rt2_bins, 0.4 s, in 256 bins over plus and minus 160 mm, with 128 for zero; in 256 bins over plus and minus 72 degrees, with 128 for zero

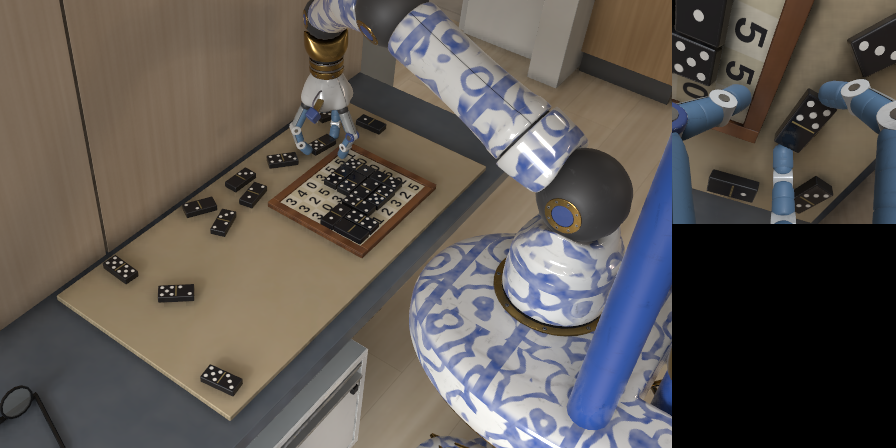R 582 -201 29, -8 1 -100, 99 -14 -8, 59, tips 0 -36 146, 33 18 147, -34 18 147. Base. Camera -147 835 995, 41 -61 -68, -80 -60 5

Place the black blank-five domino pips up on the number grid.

0 127 128 140 128 128 129 150 128 127 129 129 129 128 127 129 128 128 128 128
